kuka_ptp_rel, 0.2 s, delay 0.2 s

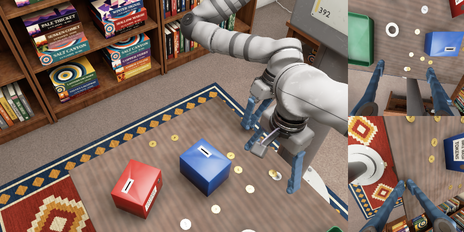R joints 52 23 -90 133 87 -138 65, 334 -33 23, 34 -1 -94, 94 -1 34, 7. L joints 87 43 -87 114 -128 112 -145, 464 162 159, 0 0 -100, 0 -100 0, 124. Camera 846 367 790, -33 -56 -76, -84 54 -3

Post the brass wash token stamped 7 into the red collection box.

R: PTP_REL {A1 0.37, A2 0.30, A3 1.05, A4 0.01, A5 0.28, A6 0.68, A7 -0.50}
R: GRIP(0.0)
